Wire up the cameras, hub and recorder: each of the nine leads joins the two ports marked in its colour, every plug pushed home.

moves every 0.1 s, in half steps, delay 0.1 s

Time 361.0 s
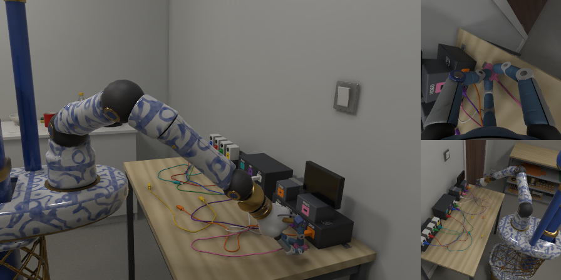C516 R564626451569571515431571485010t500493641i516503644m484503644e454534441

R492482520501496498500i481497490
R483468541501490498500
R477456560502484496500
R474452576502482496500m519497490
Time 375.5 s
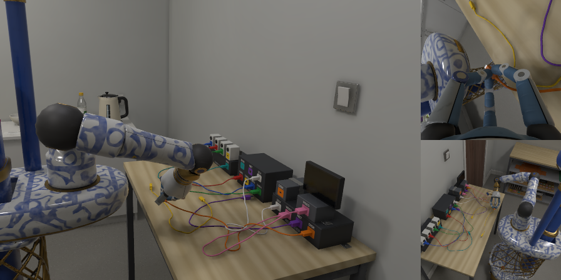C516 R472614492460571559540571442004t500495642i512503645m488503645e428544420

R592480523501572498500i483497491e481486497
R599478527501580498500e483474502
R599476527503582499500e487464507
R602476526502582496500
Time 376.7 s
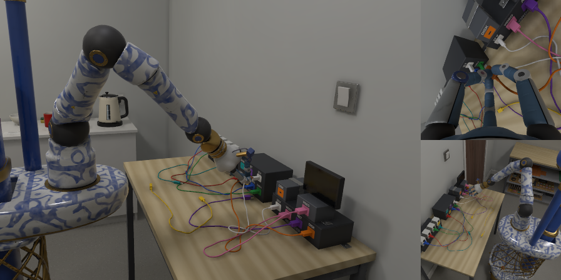C516 R536601509564568536440574469004t500495642i512503645m488503645e442503458

R538540488499514497500
R533558488t500501499
R538552493m516497492
R539536502
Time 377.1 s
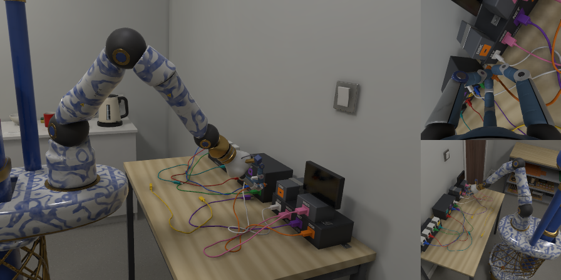C516 R545609507569566528438575476004t500495642i512503645m488503645e452507465

R530520507
R521508507
R512502502
R505500503
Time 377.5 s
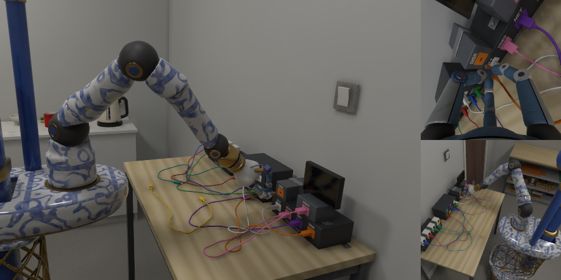C516 R552614508570566527438575476004t500495642i512503645m488503645e458513466

hold
Rt500501500
hold
hold
R506500501499500502500m517498492
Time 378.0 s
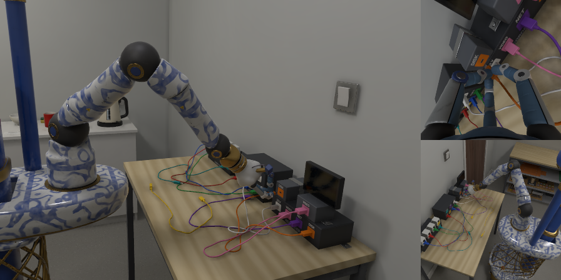C516 R553614508570566527438575476004t500495642i512503645m488503645e458513466

R512500502
R513500505499498502500
R513500505i483498491
R513500505499500502500
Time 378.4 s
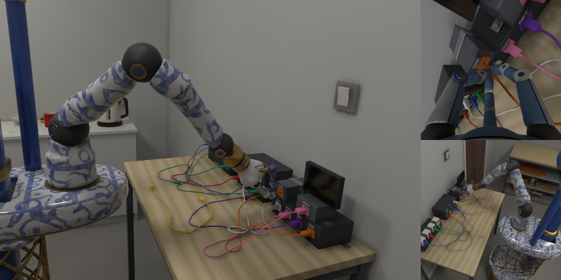C516 R555615509569567527437574475004t500495642i512503645m488503645e460514468

R513500505
R511498506
R512500504m516497492
R512500504
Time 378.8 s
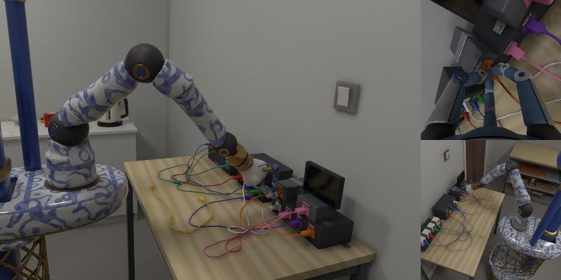C516 R557615510568568527436573475004t500496642i512504645m488504645e461514470

hold
hold
hold
R504500502t500503498i480493488m522493487
R500500500t500504498i479492487m523493486
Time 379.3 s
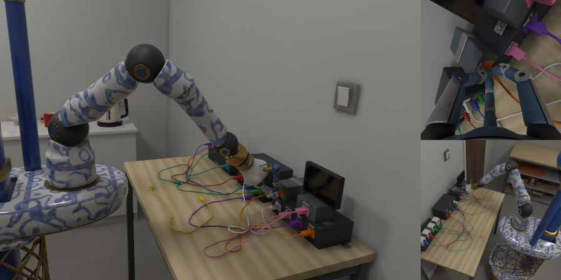C516 R558615510568568527436573475004t500496642i512504644m487504645e461514470

hold
R503500504i478493487
R507500504
R511500506
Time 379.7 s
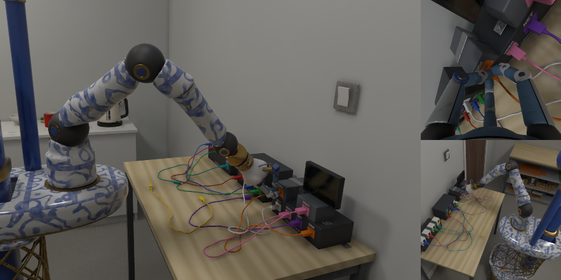C516 R557615510568568527437573475003t500497641i512503644m488503645e461514470

R513500505
R515500506i478493487m522494487
hold
Rt500502499
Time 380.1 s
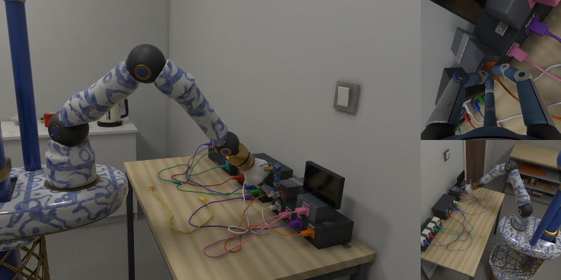C516 R559615510568568527436573475003t500497641i512504644m488504644e462515471

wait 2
R504500502t500501499i488497494m511497494
R499498502t500501500i499500500m501500500
R497498501t500499500i501500500m499500500
Rt500498500i501501500m499501500
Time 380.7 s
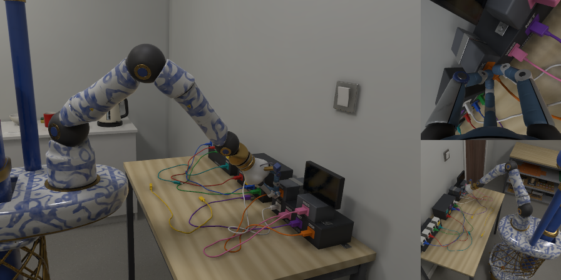C516 R558614510568568527437573475005t500497641i514504645m487505645e461514470

R498500499t500497500i501501499m499501499
R498500499t500496500i501501499m498502499
R496500498t500488503i505505501m493505501
R495498497t500487504i507508502m494506502
R488492496t500488504i505506502m496504502
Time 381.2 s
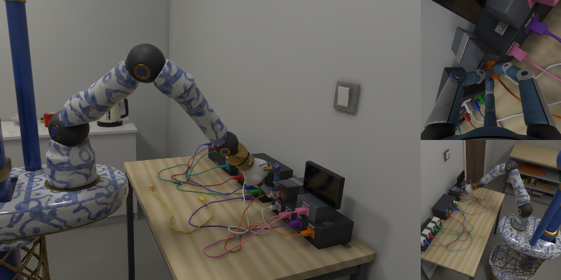C516 R558614510568568527437573475016t500489643i517507645m483507645e461514470

R483488493t500492503i501503501
R478476491m500501501
R474466489
R468478488
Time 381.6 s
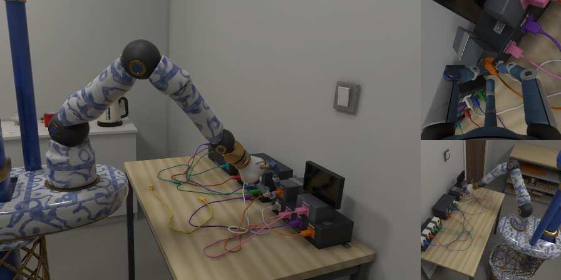C516 R555611509568568527437573475028t500479646i520511646m480510646e458511469

R462494487501498503500t500499500e474484484
R446504487501486503500e468496454
R431510493499468502500
R430512509499448502500
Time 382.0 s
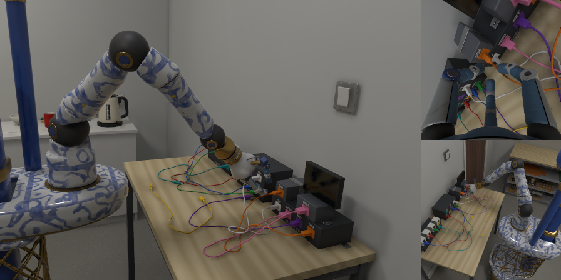C516 R545609506566568530437573472029t500478646i519511646m481511647e451507463

R433512524501430503500
R440510529501422503500
R443510531501418503500
R442510533501416503500
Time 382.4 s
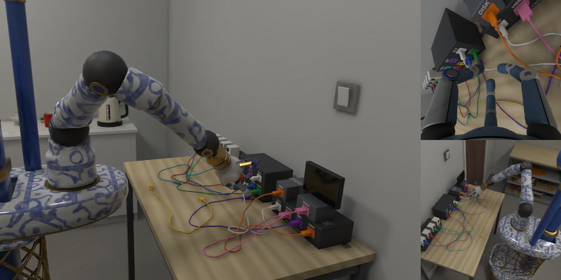C516 R530610510546569555456572447029t500478646i519511646m481511647e444521440

R444510534502416501500e523596469
R442510537500416500500e539584494
R442510537499418502500
R446514535499422502500
